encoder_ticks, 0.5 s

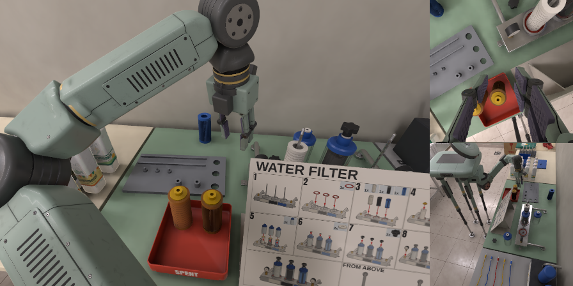R joints -56 108 53 112 65 104 -32, 625 -55 276, 19 -13 -97, -56 -83 0, 44. Torso joints 601. Base. Camera 243 -1 545, 79 -1 -61, -1 -100 0
1408,3273,2655,3324,2785,3227,1681,44,601,0,0,2048

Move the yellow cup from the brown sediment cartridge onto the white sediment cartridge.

1216,3289,2703,3353,2704,3260,2003,44,601,0,0,2048
